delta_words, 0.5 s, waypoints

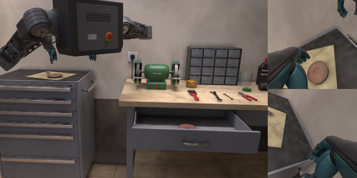R -334 254 1874, -1 100 1, -62 -1 78, 38, tips 15 20 124, 21 73 125, 4 74 125, -12 73 122. L -576 244 1638, 3 100 3, 16 3 -99, 96, tips 15 25 116, 21 -117 117, 4 -118 118, -12 -119 115. Base. Camera 600, 0 26 97, 100 -1 0

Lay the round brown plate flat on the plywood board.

done
